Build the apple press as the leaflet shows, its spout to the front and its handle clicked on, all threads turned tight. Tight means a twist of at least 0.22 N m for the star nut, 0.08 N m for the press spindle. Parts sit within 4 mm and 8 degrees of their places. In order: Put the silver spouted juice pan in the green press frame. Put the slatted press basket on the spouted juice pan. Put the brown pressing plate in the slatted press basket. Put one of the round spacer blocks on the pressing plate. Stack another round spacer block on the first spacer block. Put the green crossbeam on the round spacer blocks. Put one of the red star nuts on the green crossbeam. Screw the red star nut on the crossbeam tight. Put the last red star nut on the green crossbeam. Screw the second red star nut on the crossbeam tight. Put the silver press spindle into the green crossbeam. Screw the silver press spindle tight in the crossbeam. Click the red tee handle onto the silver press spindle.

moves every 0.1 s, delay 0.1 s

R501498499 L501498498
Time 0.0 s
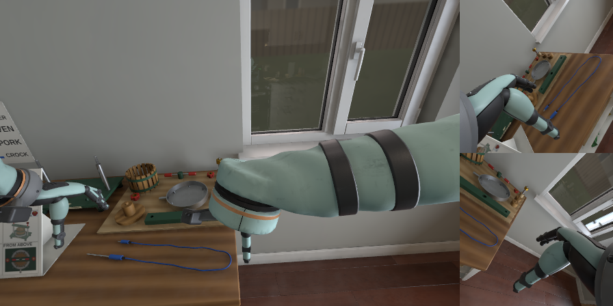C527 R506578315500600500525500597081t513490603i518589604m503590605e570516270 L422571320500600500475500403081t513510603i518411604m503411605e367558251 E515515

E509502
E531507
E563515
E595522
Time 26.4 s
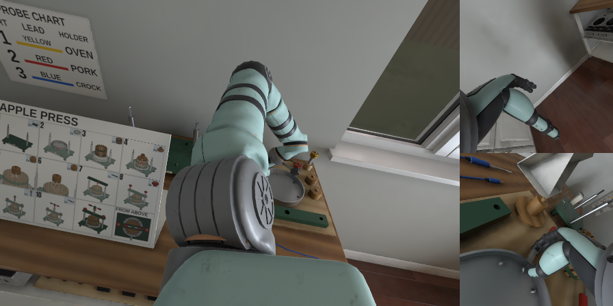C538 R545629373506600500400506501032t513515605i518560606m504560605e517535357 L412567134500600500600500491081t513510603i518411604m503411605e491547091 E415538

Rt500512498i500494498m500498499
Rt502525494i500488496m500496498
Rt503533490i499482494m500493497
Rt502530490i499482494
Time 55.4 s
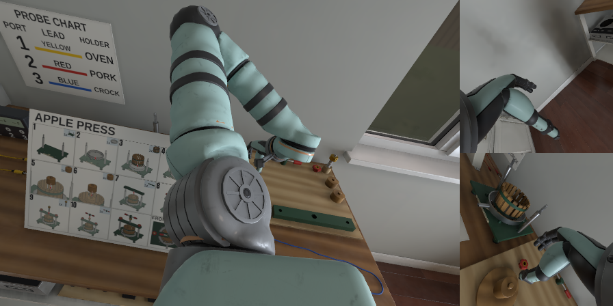C538 R533598357496600509468491594056t512505604i518574605m503573606e489518351 L412567134500600500600500491081t513510603i518411604m503411605e492548091 E415538

R509527496
R503514498
R501503499
hold
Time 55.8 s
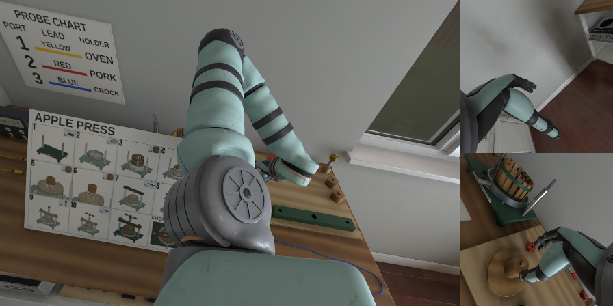C538 R539610354498600507474493596056t512505604i518574605m503573606e499523355 L411567134500600500600500491081t513510603i518411604m503411605e491548091 E415538

hold
hold
hold
hold
R502507500
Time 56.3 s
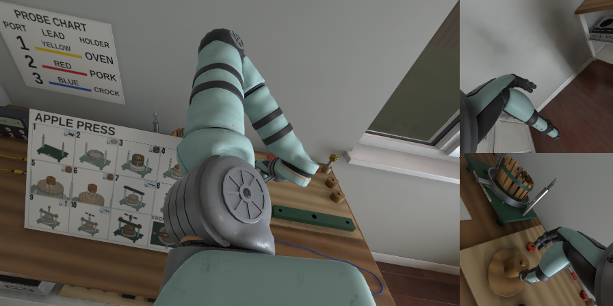C538 R539610355498600507474493596056t512505604i518574605m503573606e499523355 L412568134500600500600500491081t513510603i518411604m503411605e491548091 E415538

R502515499
R502517499
R502516500
R501515500
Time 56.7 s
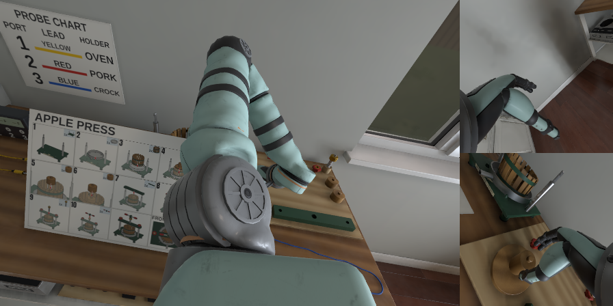C538 R539618354498600507474493596056t512505604i518574605m503573606e505527356 L412567134500600500600500491081t513510603i518411604m503411605e491548091 E415538

R501512500
R501506500
hold
hold
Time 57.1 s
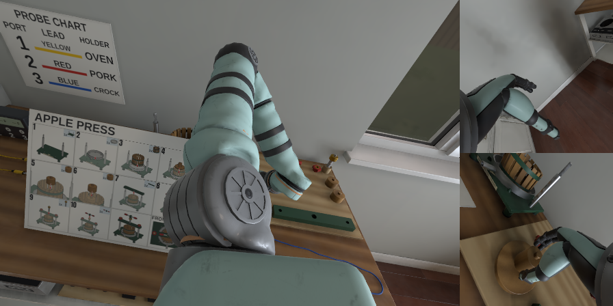C538 R539622354498600507474493596056t512505604i518574605m503573606e507528356 L412568134500600500600500491081t513510603i518411604m503411605e491548091 E415538

Rt500504500i500497500m500497499
Rt500506500i500494500m500495499
Rt500506500m500495500
Rt500505500i500495500m500495500
Rt500504500i500495500m500495500
Rt500504500i500495500m500495500
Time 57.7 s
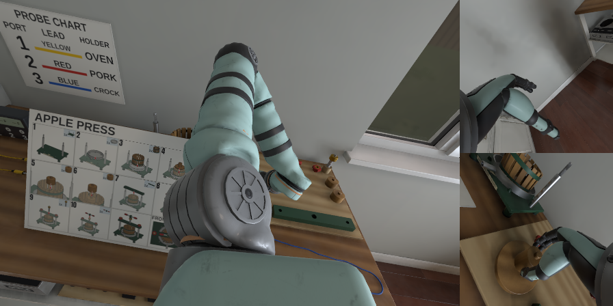C538 R539622354498600507474493596045t512511604i518568605m503568605e507528356 L412568134500600500600500491081t513510603i518411604m503411605e491548091 E415538

Rt500504500i500495500m500495500
Rt500504500i500495500m500495500
Rt500499500i500495500m500495500
Rt501500500i500499500m501500500
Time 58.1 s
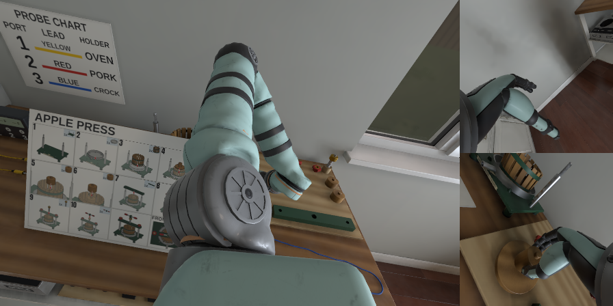C538 R539622354498600507474493596036t512514604i518562605m503562605e507528356 L412568134500600500600500491081t513510603i518411604m503411605e491548091 E415538

Rt501507499i500497499m500499499
Rt501516498i500493499m500498499
Rt501520496i500490498m500495499
Rt501517497
Rt501518496i499487497m501492498
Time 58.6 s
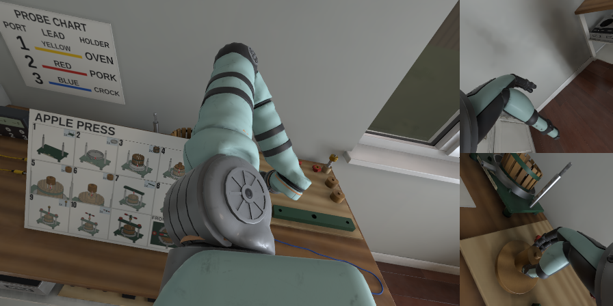C538 R539622354498600507474493596033t513516604i518562605m503562605e507528356 L412568134500600500600500491081t513510603i518411604m503411605e491548091 E415538

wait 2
R500484500m500493498
R498468501
R492459505500498500500
R485454509500496500500
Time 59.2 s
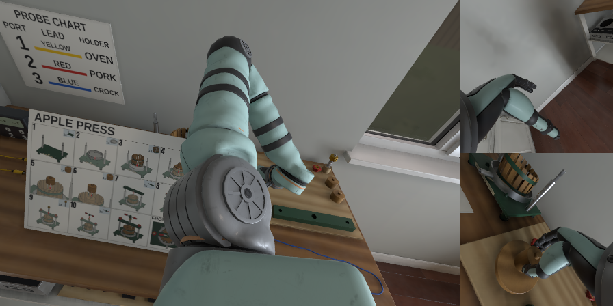C538 R538613355498600507474493596033t513516604i518561605m503561605e497523354 L411567134500600500600500492081t513510603i518411604m503411605e491548090 E415538

R481452511500495500500
R481452513500495500500
R481453513500495501500
R479453514500494501500
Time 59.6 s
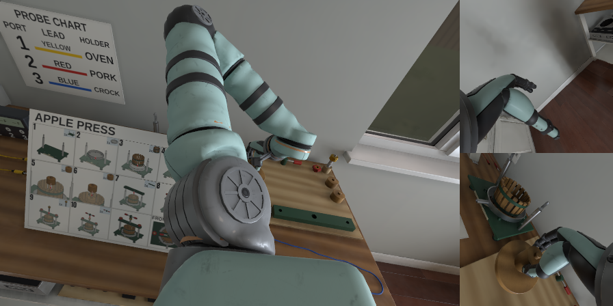C538 R530592360498600506467494594033t513516604i518561605m503561605e478514345 L412568134500600500600500492081t513510603i518411604m503411605e492548091 E415538

R477456516500494501500
R473460517500494501500
R468465520500494500500
R465471523501494500500
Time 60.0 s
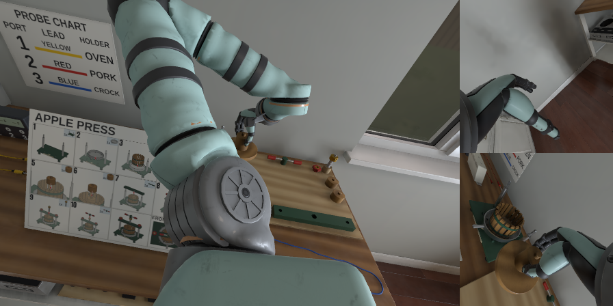C538 R518573367497600506459494591033t513516604i518561605m503561605e463509333 L412567134500600500600500492081t513510603i518411604m503411605e492548091 E415538

R461480525501494501500
R459488527500494501500
R458495528500494501500
R458501527501495501500
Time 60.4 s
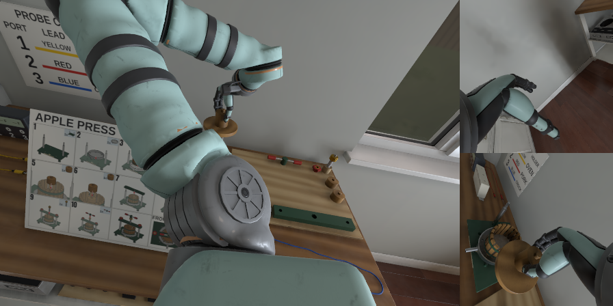C538 R500566379497600505450494587033t513516604i518561605m503561605e453509324 L412568134500600500600500492081t513510603i518411604m503411605e492548091 E415538

R460510526501495501500
R464518524501494501500
R474528518
R484534511
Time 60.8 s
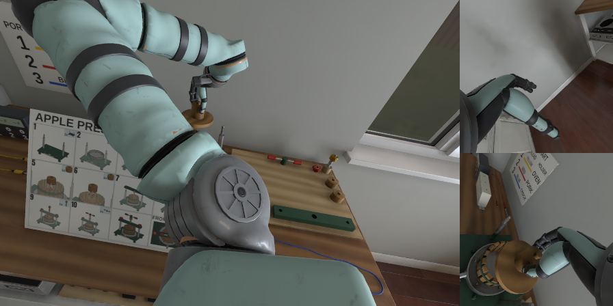C538 R483572390496600505444494582033t513516604i518561605m503561605e448516323 L412568134500600500600500491081t513510603i518411604m503411605e492548091 E415538

R493532505
R499525501
R501513500
R502503500
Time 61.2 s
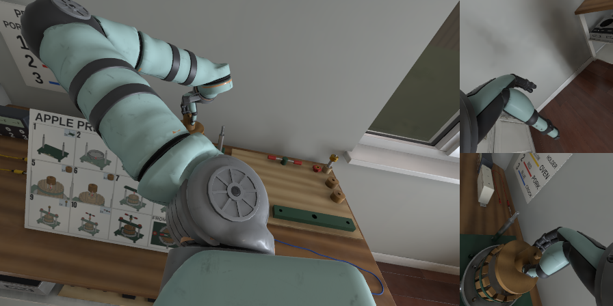C538 R479585392496600505444493582033t513516604i518561605m503561605e447521325 L412567134500600500600500491081t513510603i518411604m503411605e492548090 E415538

hold
hold
hold
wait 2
R501506500
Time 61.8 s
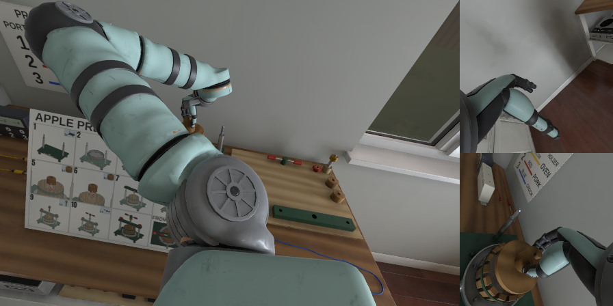C538 R479586392496600506444493582033t513516604i518561605m503561605e447521325 L412567134500600500600500491081t513510603i518411604m503411605e492548091 E415538

R501513500500500499500
R501513500
R501511500
R501514499
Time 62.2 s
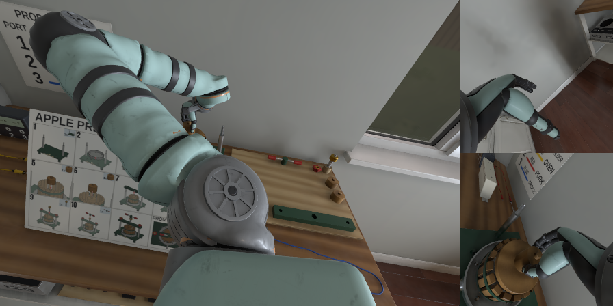C538 R479591392497600506444494582033t513516604i518561605m503561605e447524326 L412567134500600500600500491081t513510603i518411604m503411605e492548091 E415538

R501519499
R501524500
R501527500
R501527500
